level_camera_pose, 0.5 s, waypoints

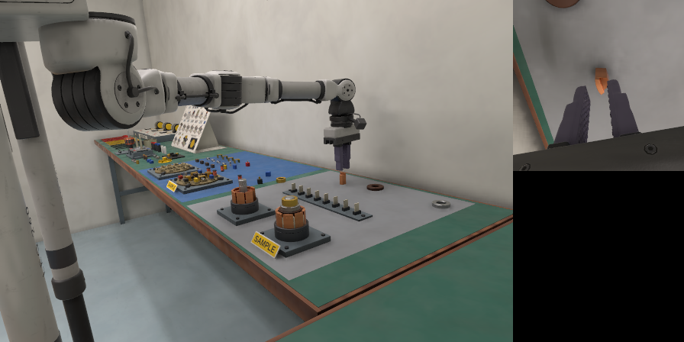R 243 247 1033, 0 100 0, -80 0 -60, 20. Base. Camera 305, -2 23 97, 100 8 0
R561562508500600500420500440020 B500500500

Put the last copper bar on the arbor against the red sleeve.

R560565508500600500426500432000
